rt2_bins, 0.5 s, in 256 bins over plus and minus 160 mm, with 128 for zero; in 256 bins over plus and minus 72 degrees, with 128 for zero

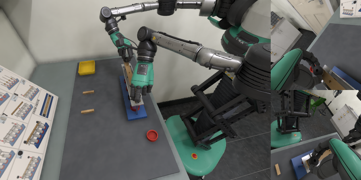R 537 -229 160, 0 0 -100, -59 81 0, 23, tips 15 28 124, 23 66 125, 6 66 125, -10 43 56, -22 41 51. L 536 52 160, 1 -1 -100, -42 -91 1, 23, tips 14 -28 124, 23 -66 125, 6 -65 125, -10 -43 56, -22 -42 51. Base. Camera 619 401 551, -15 -69 -71, -98 21 0

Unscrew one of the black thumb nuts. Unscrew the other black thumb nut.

0 128 128 128 128 128 115 185 129 117 131 129 135 129 128 134 129 128 128 128 128 128 128 128 128 128 128 128 116 185 125 139 130 129 122 129 128 123 129 128 128 128 128 128 128 128 128 128
